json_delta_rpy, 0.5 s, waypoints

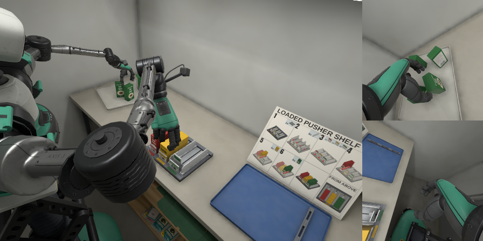R 404 -219 333, 5 16 -99, -5 -99 -16, 51, tips 15 14 124, 24 80 126, 6 80 125, -10 40 66, -22 39 60. L 532 573 141, 0 -1 -100, -88 -47 1, 68, tips 15 -5 124, 24 -88 125, 6 -89 125, -10 -40 66, -22 -39 60. Base. Camera 167 -651 772, 44 67 -60, 86 -51 6

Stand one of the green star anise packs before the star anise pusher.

{"right": {"position": {"x": 0.1, "y": -0.1, "z": 0.0}, "thumb": {"thumb_x": 0.0, "thumb_y": -0.3, "thumb_z": 0.0}, "index": {"index_x": 0.0, "index_y": 0.5, "index_z": 0.0}, "middle": {"middle_x": 0.0, "middle_y": 0.6, "middle_z": 0.0}, "ring": {"ring_x": 0.0, "ring_y": 0.0, "ring_z": -0.2}, "little": {"little_x": 0.3, "little_y": 0.1, "little_z": -0.5}}, "left": {"position": {"x": 2.7, "y": -2.2, "z": -52.3}, "thumb": {"thumb_x": 0.1, "thumb_y": 0.3, "thumb_z": 0.0}, "index": {"index_x": 0.0, "index_y": -0.2, "index_z": 0.0}, "middle": {"middle_x": 0.0, "middle_y": -0.2, "middle_z": 0.0}, "ring": {"ring_x": 0.0, "ring_y": 0.0, "ring_z": 0.1}, "little": {"little_x": 1.0, "little_y": -0.3, "little_z": 0.3}}}
